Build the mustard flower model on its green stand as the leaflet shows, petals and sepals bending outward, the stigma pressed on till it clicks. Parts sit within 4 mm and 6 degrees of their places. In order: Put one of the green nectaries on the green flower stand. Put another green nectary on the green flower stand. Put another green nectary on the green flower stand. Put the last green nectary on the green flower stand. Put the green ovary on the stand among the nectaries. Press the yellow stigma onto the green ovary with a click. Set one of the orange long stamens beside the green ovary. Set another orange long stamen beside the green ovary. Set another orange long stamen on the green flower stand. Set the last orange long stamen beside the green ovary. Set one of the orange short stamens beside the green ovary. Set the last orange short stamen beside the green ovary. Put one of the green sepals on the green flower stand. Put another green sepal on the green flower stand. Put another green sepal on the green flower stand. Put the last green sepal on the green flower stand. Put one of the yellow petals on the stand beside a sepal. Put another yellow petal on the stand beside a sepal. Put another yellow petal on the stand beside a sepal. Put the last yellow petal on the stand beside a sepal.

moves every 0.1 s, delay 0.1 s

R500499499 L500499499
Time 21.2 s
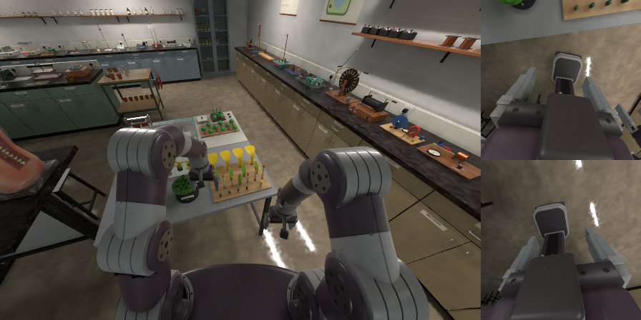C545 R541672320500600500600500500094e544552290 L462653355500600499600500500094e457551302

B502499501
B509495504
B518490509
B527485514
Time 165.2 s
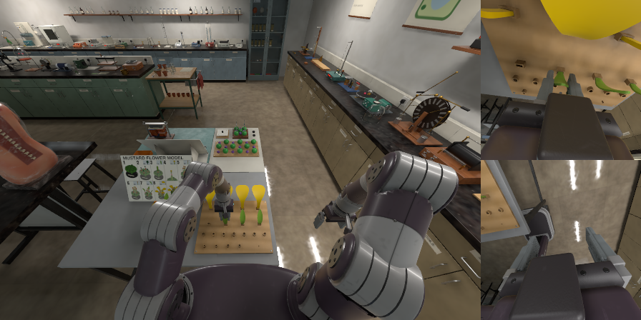C545 R595671320500600500600500500094e571556290 L480714349500598482600500500029e471596326

L499480499
L498471498500502500500
L490460495500512500500
L479454492500525500500
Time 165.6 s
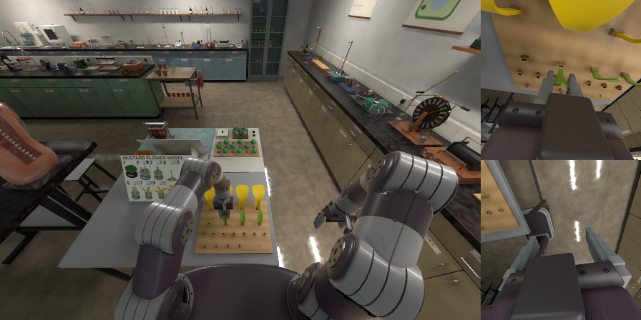C545 R595671320500600500600500500094e572556290 L480706348500599483600500499029e471589324

L465457489500536500500
L455465488500544501500
L450475489500548501500
L448483491500548501500
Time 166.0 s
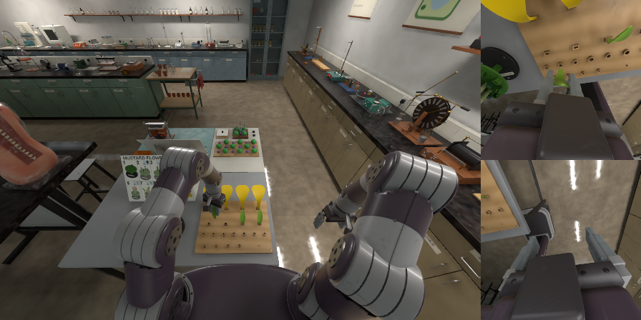C545 R595671320500600500600500500094e571556290 L467688345493599486588499452029e464573316

L445490493501548501500
L443495494501547500500
L441499496500543500500
L441502497500537501500
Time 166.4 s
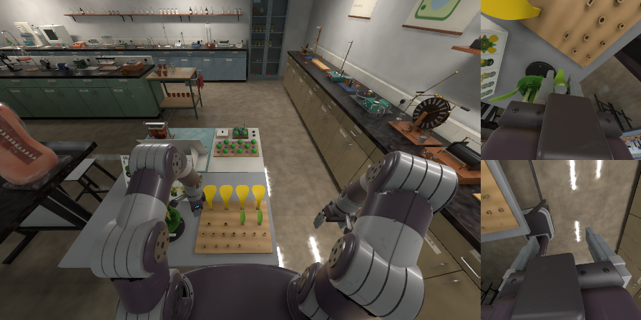C545 R595671321500600500600500500094e572556290 L444684342488599495535500406029e452566311

L452504498501523501500
L467506498501509501500
L482508499
L494508499500501501500
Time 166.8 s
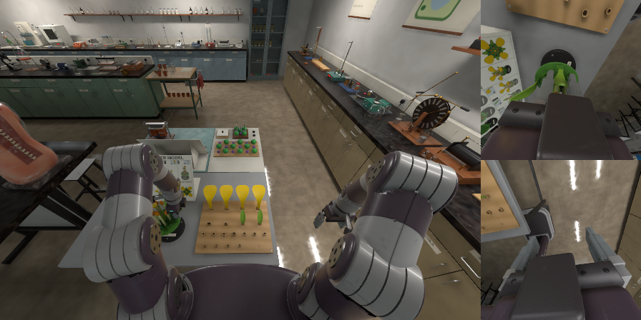C545 R595671321500600500600500500094e572556290 L425685342487599500500500400029e440566310

L500505499
hold
hold
hold
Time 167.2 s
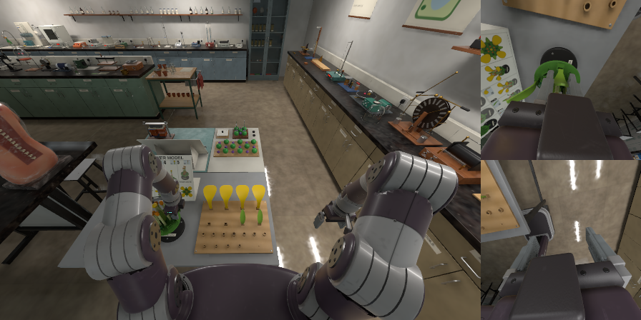C545 R595671320500600500600500500094e572556290 L423688342486599500500500400029e439568311

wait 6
L500500500
hold
hold
hold
